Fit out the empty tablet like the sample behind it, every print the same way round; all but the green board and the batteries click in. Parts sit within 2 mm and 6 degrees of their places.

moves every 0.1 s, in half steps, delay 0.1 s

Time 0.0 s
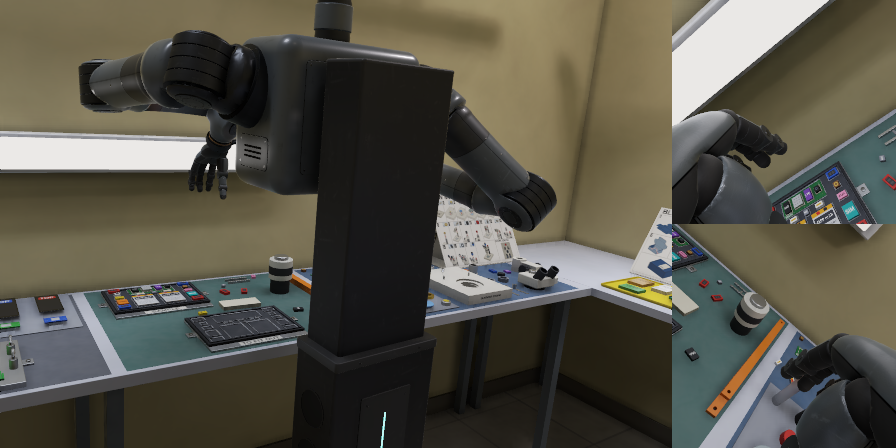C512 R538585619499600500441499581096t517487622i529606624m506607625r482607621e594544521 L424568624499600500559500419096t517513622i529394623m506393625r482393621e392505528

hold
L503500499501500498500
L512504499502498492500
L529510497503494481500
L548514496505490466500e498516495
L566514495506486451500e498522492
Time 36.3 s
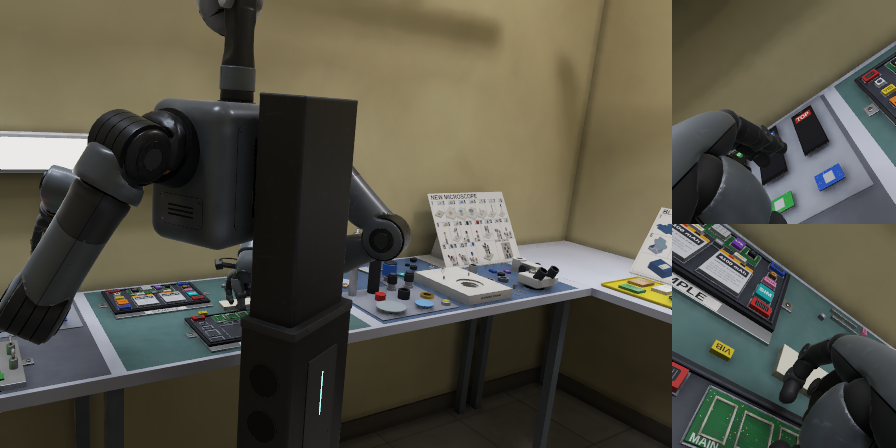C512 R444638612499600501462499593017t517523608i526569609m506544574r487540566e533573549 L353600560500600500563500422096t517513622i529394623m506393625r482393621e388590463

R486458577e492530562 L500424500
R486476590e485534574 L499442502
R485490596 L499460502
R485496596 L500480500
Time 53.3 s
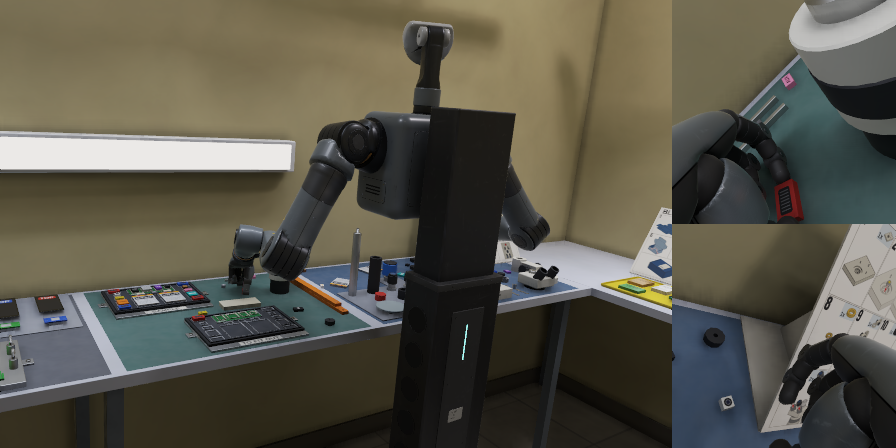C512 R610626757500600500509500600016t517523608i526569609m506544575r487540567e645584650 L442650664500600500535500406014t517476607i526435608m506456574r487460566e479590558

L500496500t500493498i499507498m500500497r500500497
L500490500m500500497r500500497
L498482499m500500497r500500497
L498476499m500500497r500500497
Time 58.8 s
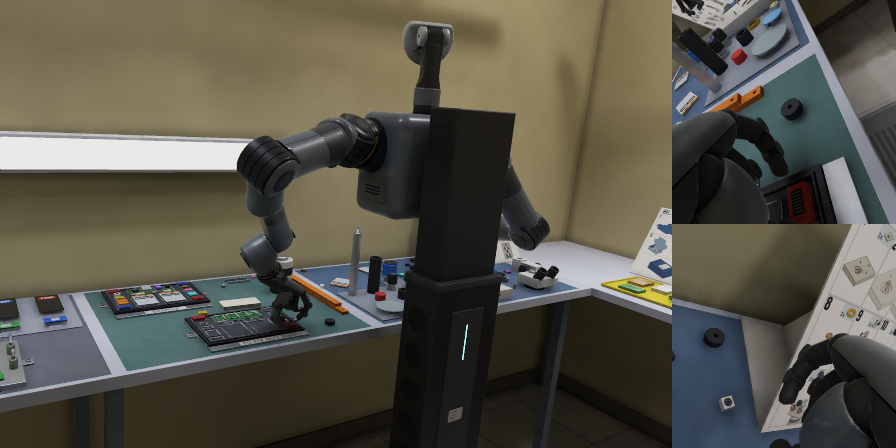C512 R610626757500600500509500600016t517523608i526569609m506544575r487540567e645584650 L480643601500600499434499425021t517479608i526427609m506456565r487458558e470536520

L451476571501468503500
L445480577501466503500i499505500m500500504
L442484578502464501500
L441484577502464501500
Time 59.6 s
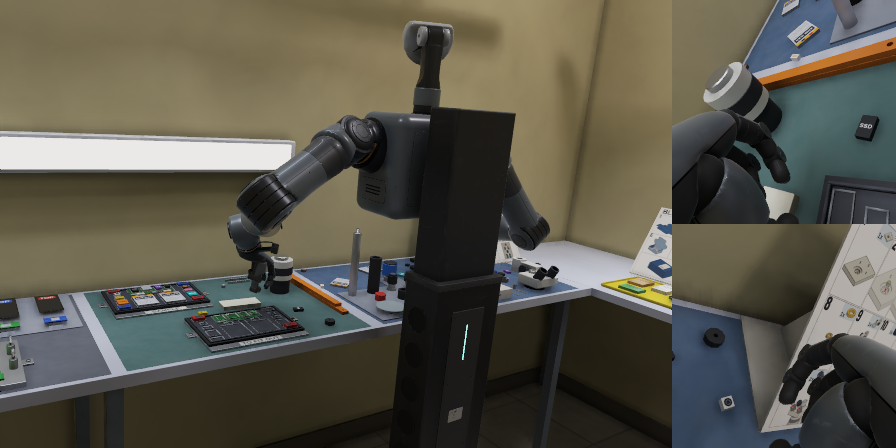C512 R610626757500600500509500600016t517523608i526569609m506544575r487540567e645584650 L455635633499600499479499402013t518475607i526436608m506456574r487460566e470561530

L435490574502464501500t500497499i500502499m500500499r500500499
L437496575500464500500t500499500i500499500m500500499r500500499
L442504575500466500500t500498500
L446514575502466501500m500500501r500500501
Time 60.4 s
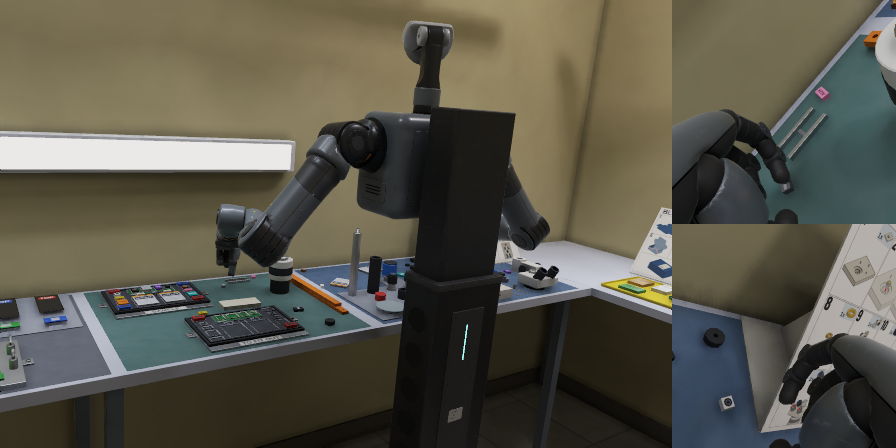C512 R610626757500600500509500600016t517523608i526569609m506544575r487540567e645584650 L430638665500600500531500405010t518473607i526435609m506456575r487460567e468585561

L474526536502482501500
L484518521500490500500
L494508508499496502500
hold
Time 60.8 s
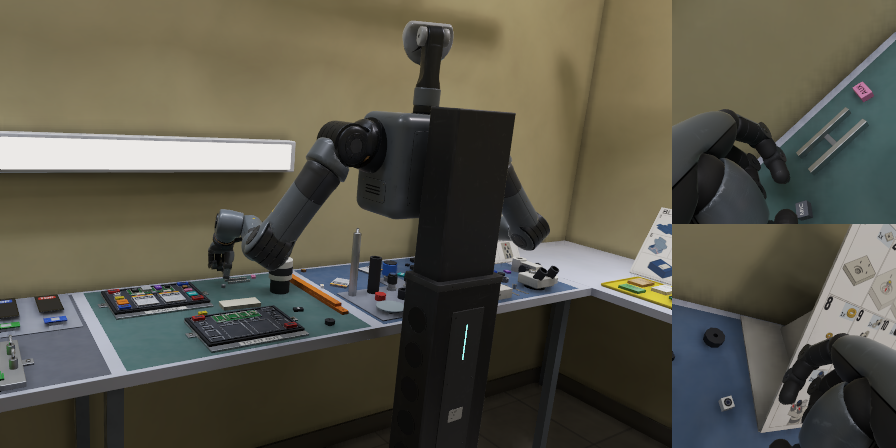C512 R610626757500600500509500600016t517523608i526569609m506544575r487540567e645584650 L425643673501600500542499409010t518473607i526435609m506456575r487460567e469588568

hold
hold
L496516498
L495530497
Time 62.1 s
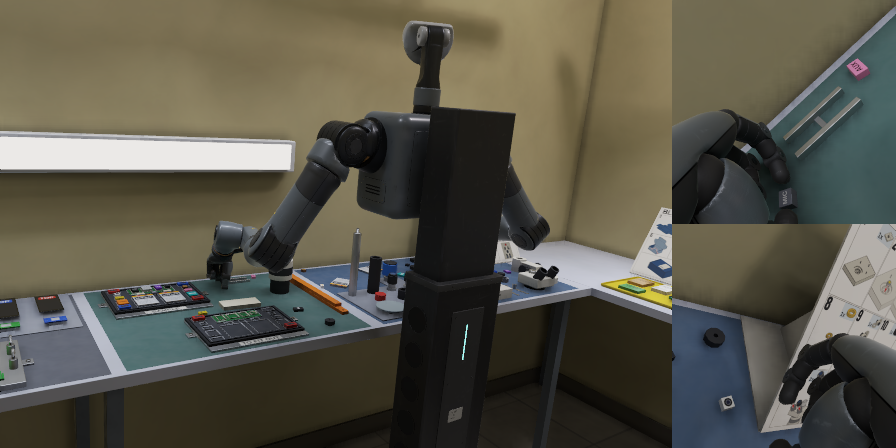C512 R610626757500600500509500600016t517523608i526569609m506544575r487540567e645584650 L424651672500600500542500409010t518472607i526435609m506456575r487460567e470589570

Li500505500
Li500505500
Li500505500
Lt499498500i499505500
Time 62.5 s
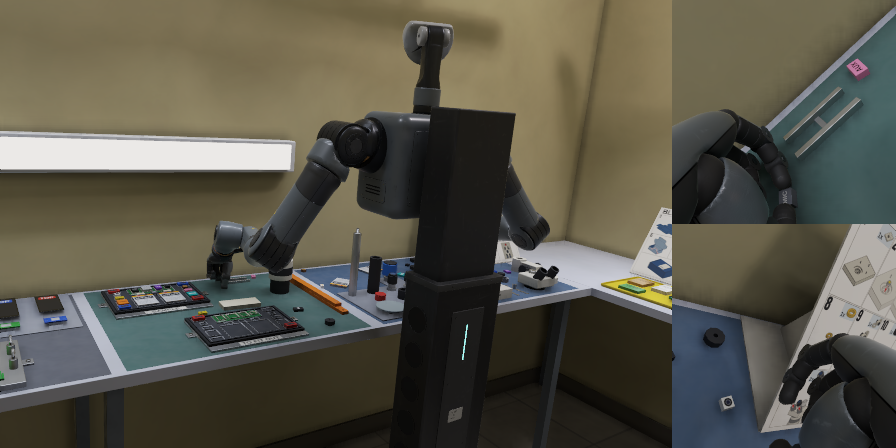C512 R610626757500600500509500600016t517523608i526569609m506544575r487540567e645584650 L424651672500600500542500409002t518468608i525442609m506456575r487460567e470589570

Lt500500499i500501499m500500499r500500499
Lt501497498i500502498m500500497r500500497
Lt501495497i499505496
Lm500500497r500500497
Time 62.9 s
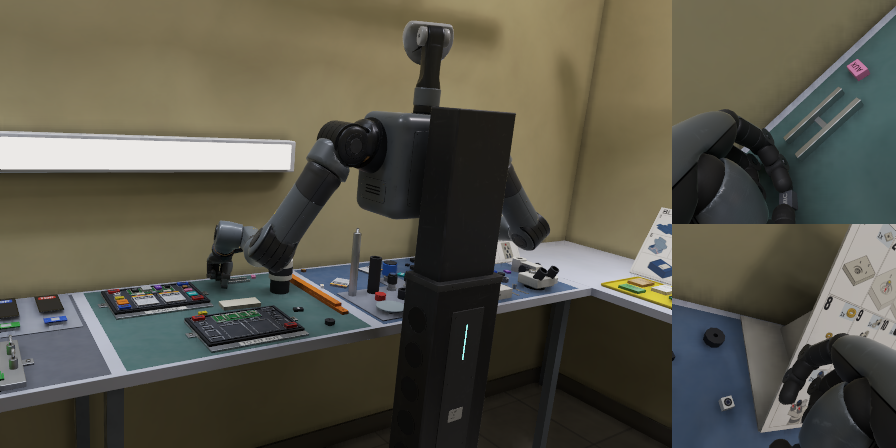C512 R610626757500600500509500600016t517523608i526569609m506544575r487540567e645584650 L424651672500600500542500409001t518468607i525443609m506456573r487460565e470589570

L500496500t501493498i500507497m500500497r500500497
L500490500m500500497r500500497
L500482500m500500497r500500497
L500476500m500500497r500500497
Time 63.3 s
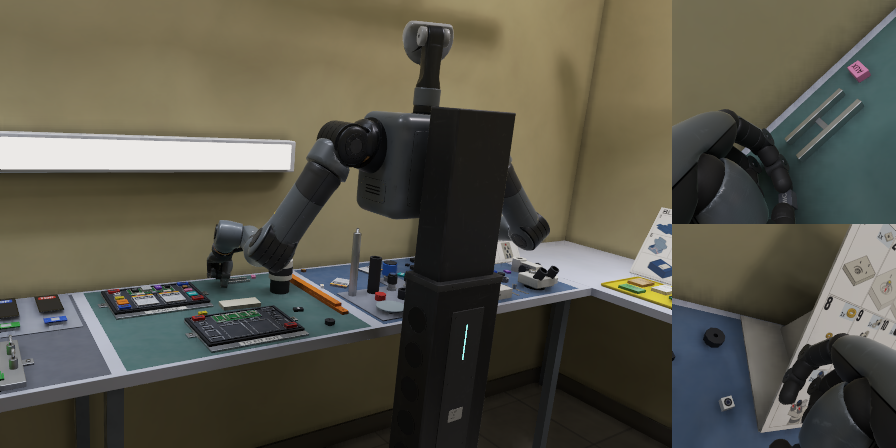C512 R610626757500600500509500600016t517523608i526569609m506544575r487540567e645584650 L424649672500600500542500409001t517467607i525443609m506456569r487460561e470589569

L500470500
L500470500m500500497r500499498
L501478498
L501490498
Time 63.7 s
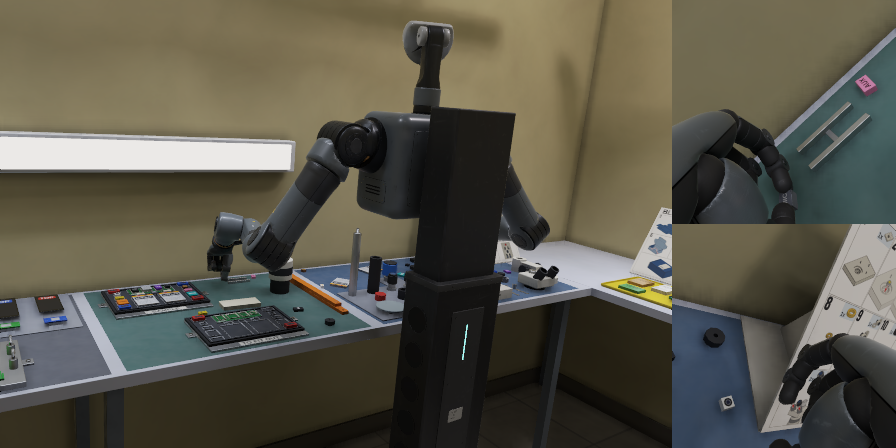C512 R610626757500600500509500600016t517523608i526569609m506544575r487540567e645584650 L424643672499600500542501409001t517467607i525443609m506456566r487459558e469588568

Lm500499498r500499498
hold
hold
L506480485500508500500
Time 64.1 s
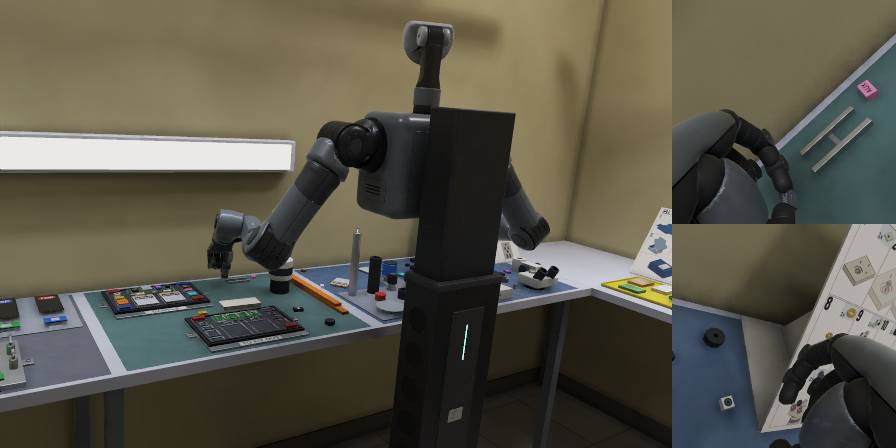C512 R610626757500600500509500600016t517523608i526569609m506544575r487540567e645584650 L424642672500600500542500409001t517467607i525443609m506455564r486458556e469588568

L511462467500516500500
L514456448501526498500
L519460435501534498500
L521472432501538498500
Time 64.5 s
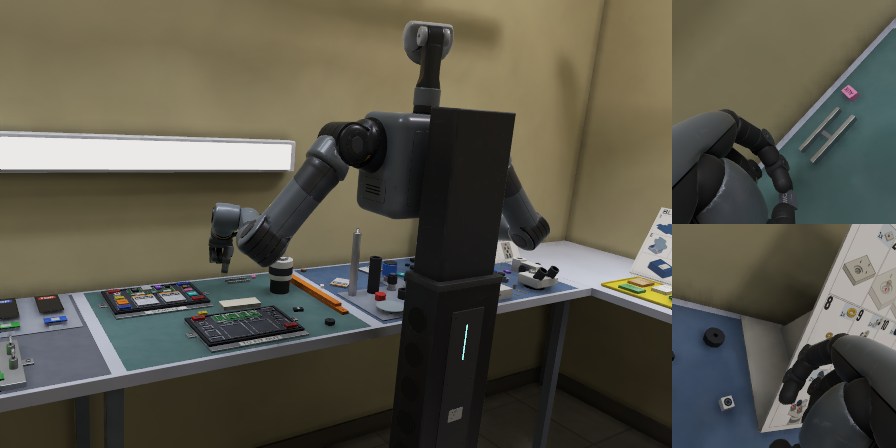C512 R610626757500600500509500600016t517523608i526569609m506544575r487540567e645584650 L427634662500600501526501403001t517467607i525443609m506455564r486458556e465580555

L522486434501538498500
L520494433501538498500
L520498433501538498500e492448448
L518500433501538498500
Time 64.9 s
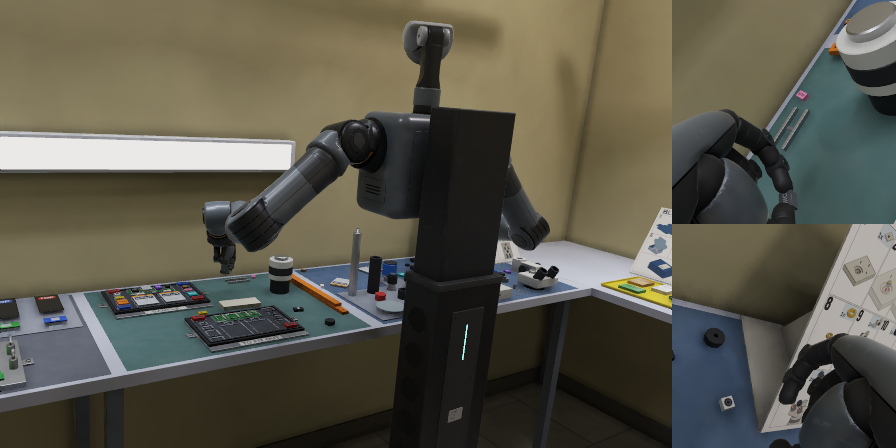C512 R610626757500600500509500600016t517523608i526569609m506544575r487540567e645584650 L432632647500600502497502400001t517467607i525443609m506455564r486458556e462568542

L519500431500538500500
L518498428500536500500
L521498427501536498500
L524498425499538497500
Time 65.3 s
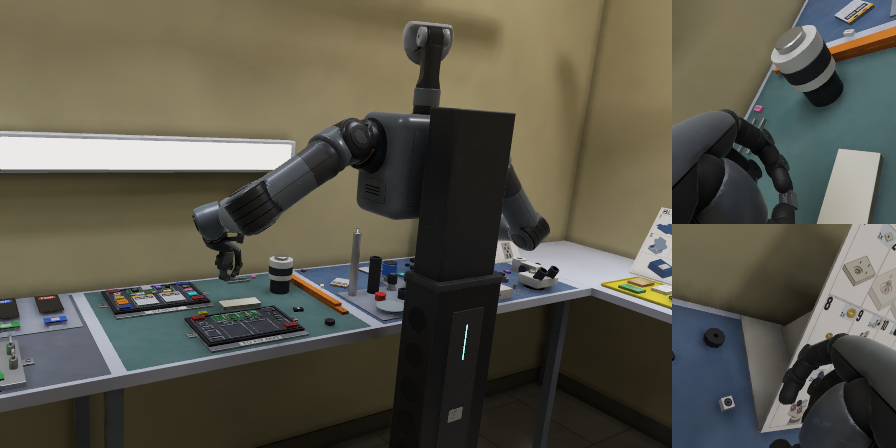C512 R610626757500600500509500600016t517523608i526569609m506544575r487540567e645584650 L436632632501600502470502405001t517467607i525443609m506455564r486458556e463558533

L527498424499538497500
L529504420499538497500
L532512419499536497500
L529526425498532499500
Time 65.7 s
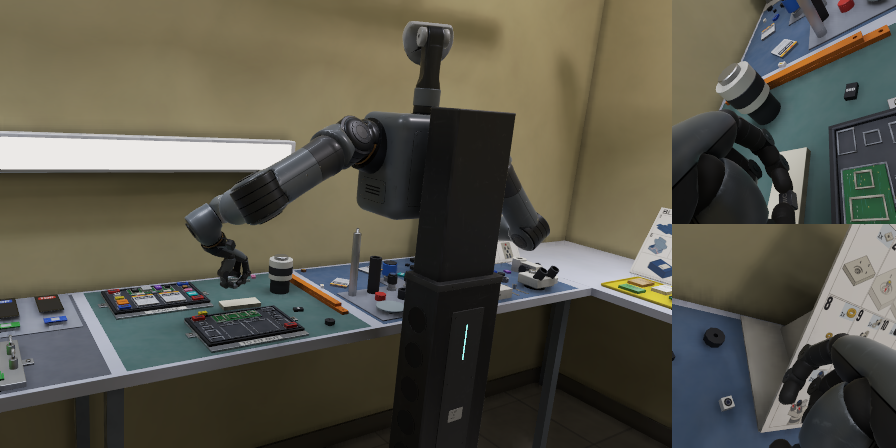C512 R610626757500600500509500600016t517523608i526569609m506544575r487540567e645584650 L443632615503600502445503417001t517467607i525443609m506455564r486458556e468552526

L524538434500528500500
L517542452498518499500
L511536472498510499500
L505520487
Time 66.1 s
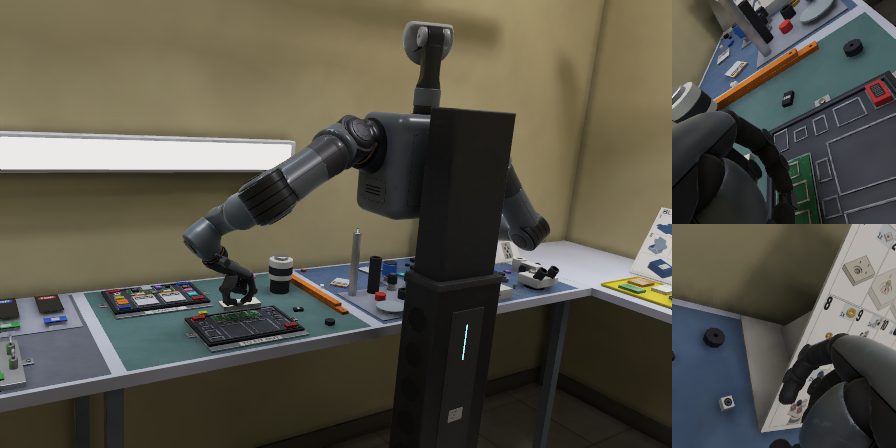C512 R610626757500600500509500600016t517523608i526569609m506544575r487540567e645584650 L447640605503600501433503426001t517467607i525443609m506455564r486458556e471552524

hold
hold
L500500500
L501504498
L509520491499502497500
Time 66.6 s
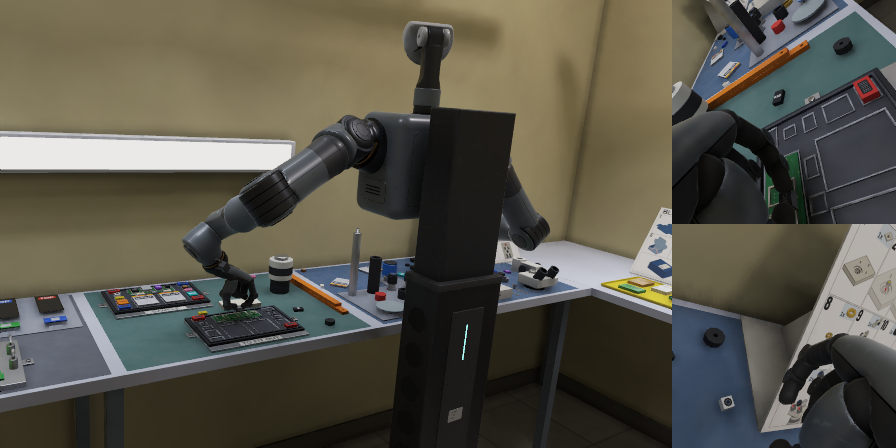C512 R610626757500600500509500600016t517523608i526569609m506544575r487540567e645584650 L448642604503600501433503426001t517467607i525443609m506455564r486458556e471552524

L517532484500504496500
L513528489
L505516496
L502508501500502500500
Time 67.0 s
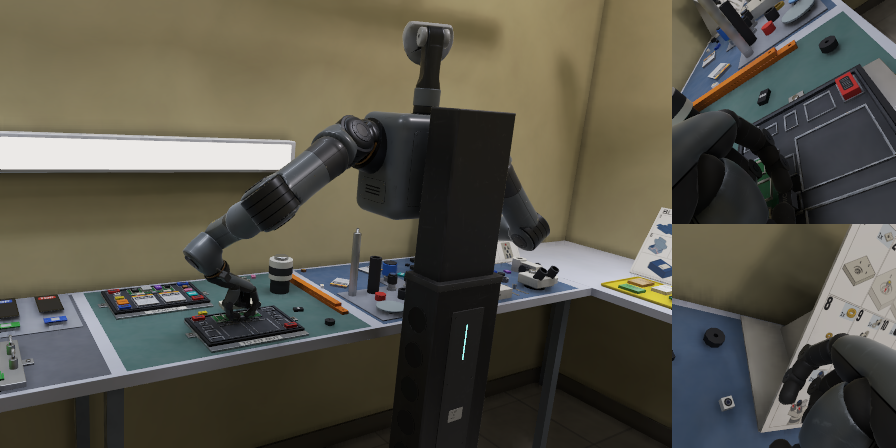C512 R610626757500600500509500600016t517523608i526569609m506544575r487540567e645584650 L450647602505600501432504427001t517467607i525443609m506455564r486458556e472555525

L502506501
hold
hold
hold
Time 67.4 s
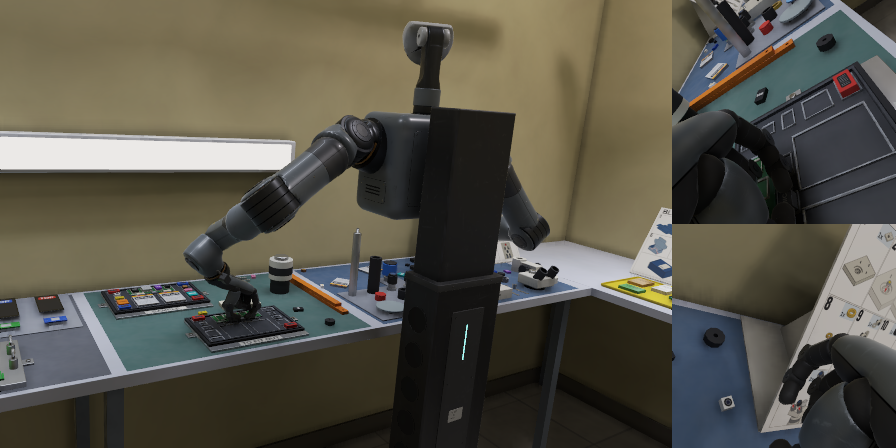C512 R610626757500600500509500600016t517523608i526569609m506544575r487540567e645584650 L450648602505600501431504428001t517467607i525443609m506455564r486458556e472555525

Lt501497499i500504498
Lt500501500i500501500
Li500499500
Lt500502500i500498500
Lt500502500i500497500
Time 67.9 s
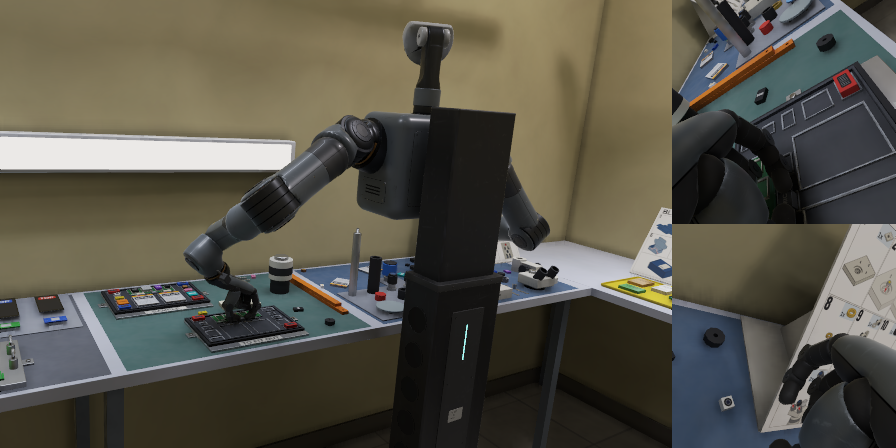C512 R610626757500600500509500600016t517523608i526569609m506544575r487540567e645584650 L450648602505600501431504428003t517468607i525443609m506455564r486458556e472555525

Lt500503500i500497500
Li500496500m500501502r500501502
Lt500501500m500500506r500501505
Lt500499500m500500506r500500506
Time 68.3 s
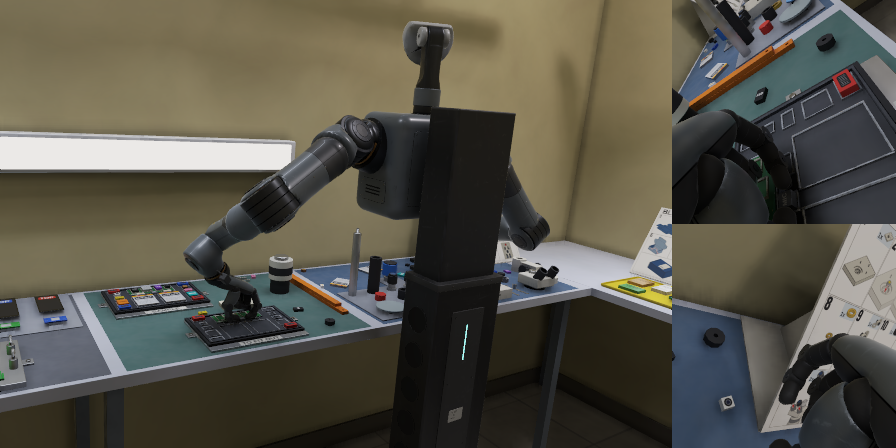C512 R610626757500600500509500600016t517523608i526569609m506544575r487540567e645584650 L450648602505600501431504428007t517471607i525438609m506456565r487459557e472555525

Lt500499500m500500506r500501506
L497494505m500500505r500501505
L498484512500502500500m500501504r500501504
L494476528502506501500
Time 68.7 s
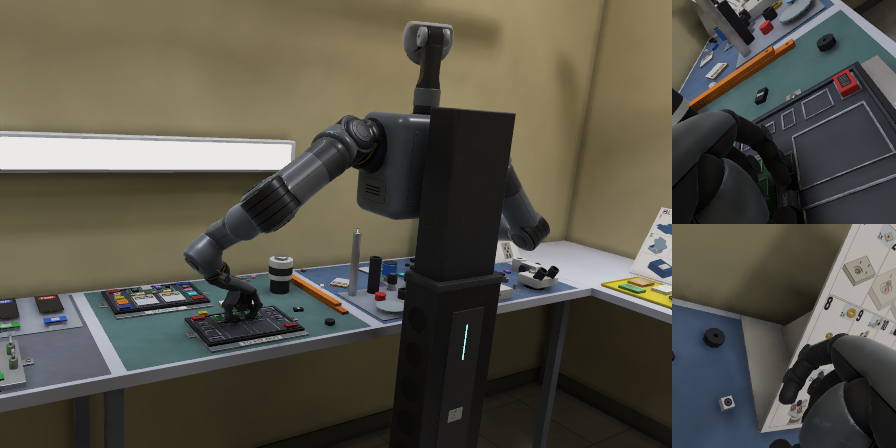C512 R610626757500600500509500600016t517523608i526569609m506544575r487540567e645584650 L450647603505600501431504428007t517470607i525437609m506456573r487460565e471555525

L490472552505510503500
L486474572507514504500t500504500i500496499m500500501
L481480587507518504500
L479486595509518505500i500497500
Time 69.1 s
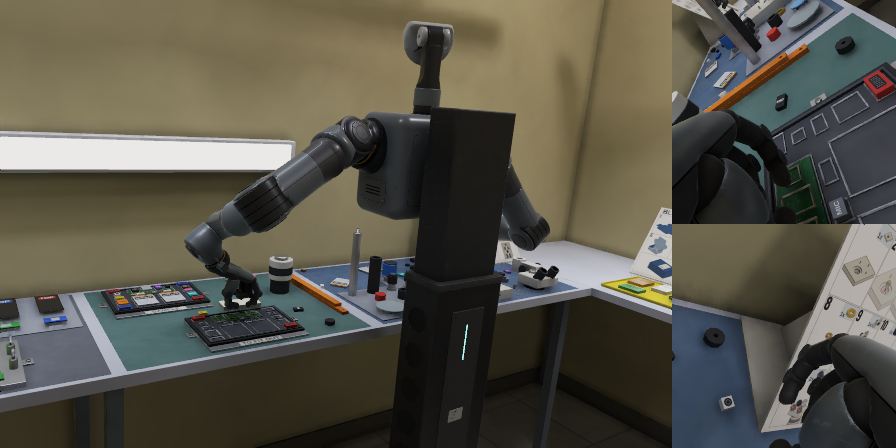C512 R610626757500600500509500600016t517523608i526569609m506544575r487540567e645584650 L447641615503600504425505434009t517472607i526435609m506457575r487460567e464559533

L478490597511518506500
L478492597511518506500
L477494599512516504500
L476496596512514504500
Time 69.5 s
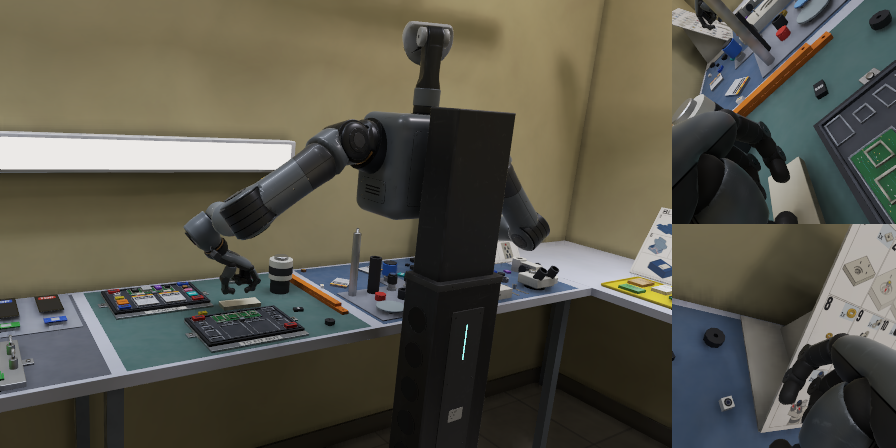C512 R610626757500600500509500600016t517523608i526569609m506544575r487540567e645584650 L442639636501599511416507446012t517474607i526434609m506457575r487460567e456567548

L476498596512512504500
L478498597513510505500
L479498598513506505500
L487496597513506505500
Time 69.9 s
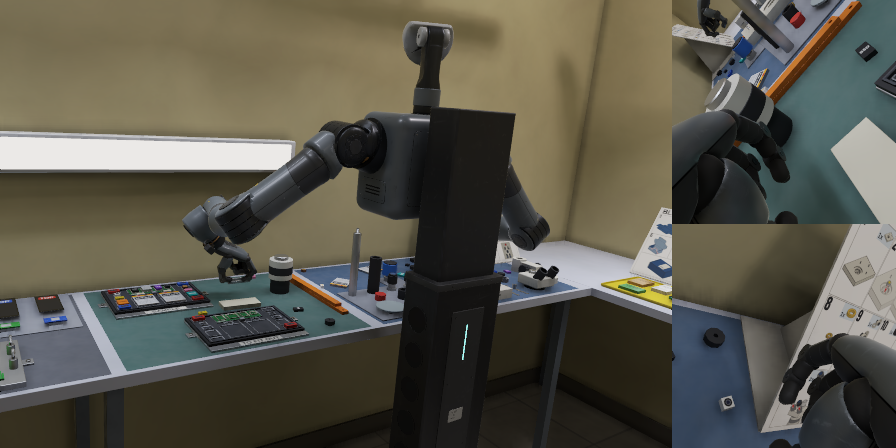C512 R610626757500600500509500600016t517523608i526569609m506544575r487540567e645584650 L437639658499598520412509454012t517474607i526434609m506457575r487460567e452573567

L497494598513506505500
L506494599513506505500
L513496598512508504500
L520502590510508503500
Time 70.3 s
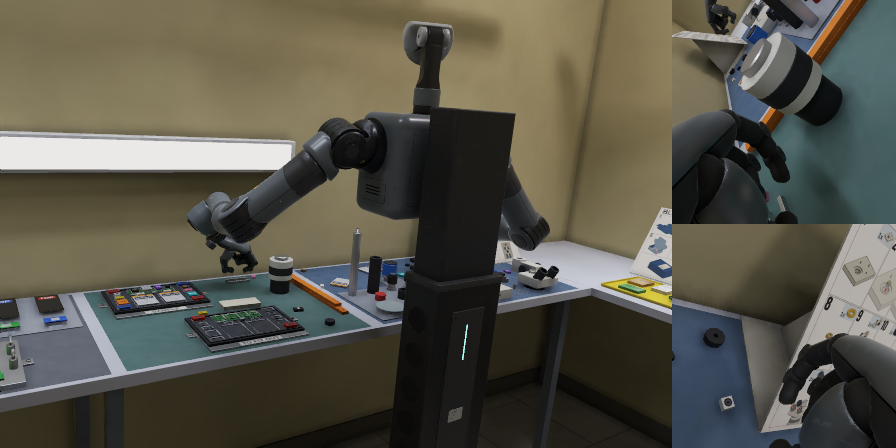C512 R610626757500600500509500600016t517523608i526569609m506544575r487540567e645584650 L436638680498596529409510459012t517474607i526434609m506457575r487460567e452576585

L524510583510508503500
L520518565508506502500
L515520544506504501500
L509516525
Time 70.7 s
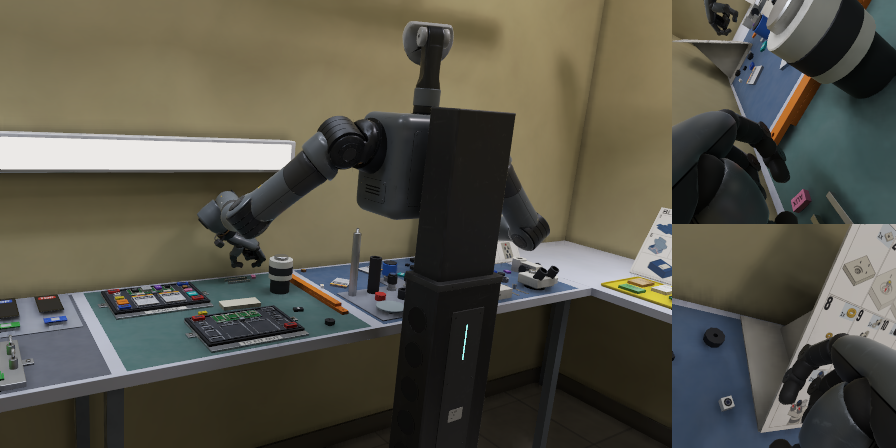C512 R610626757500600500509500600016t517523608i526569609m506544575r487540567e645584650 L440641696498594535407511465012t517474607i526434609m506457575r487460567e454577598

L504508509
hold
hold
hold
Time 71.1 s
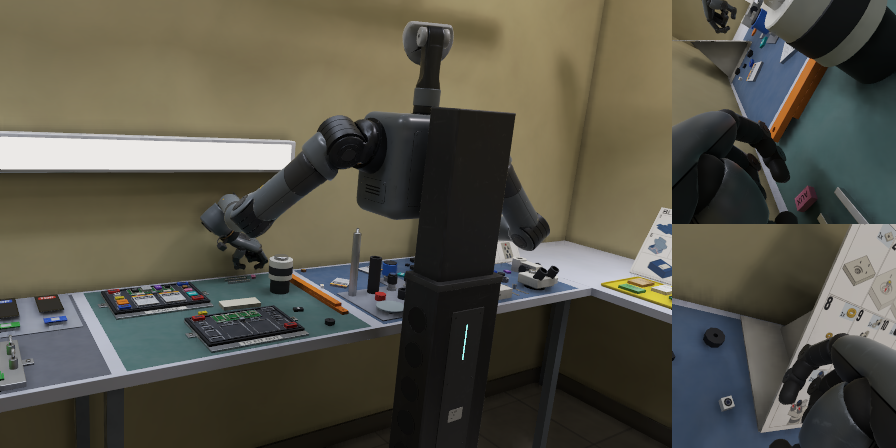C512 R610626757500600500509500600016t517523608i526569609m506544575r487540567e645584650 L441642699498593536407511466012t517474607i526434609m506457575r487460567e455577600

L511514517500502500500
L520530531
L516532525
L505526507
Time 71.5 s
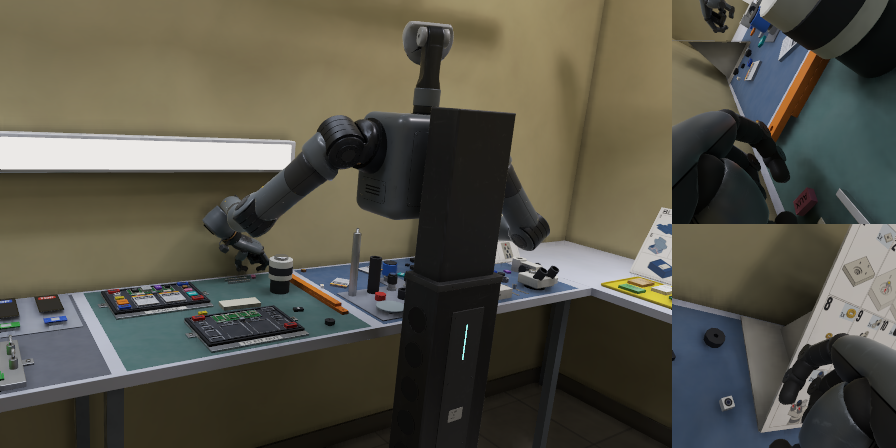C512 R610626757500600500509500600016t517523608i526569609m506544575r487540567e645584650 L444646703499593536406511467012t517474607i526434609m506457575r487460567e457577606

L501518498
L499510497
hold
hold
